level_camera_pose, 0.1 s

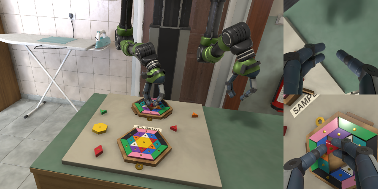R 70 413 744, -6 93 -37, -78 19 60, 8, tips 0 -15 145, 12 9 147, -12 10 146. L 405 329 689, 0 100 0, 72 1 -70, 21, tips 0 20 145, 12 -19 147, -12 -18 147. Base. Camera 1307, 2 45 89, 100 -5 0
R518603436494593463422519560008t500500500i500500500m500500500 L601582422500600500572501430021t500500500i500500500m500500500 B500500500

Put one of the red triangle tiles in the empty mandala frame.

R517606436494593463422519560000t500505498i500495498m500497499
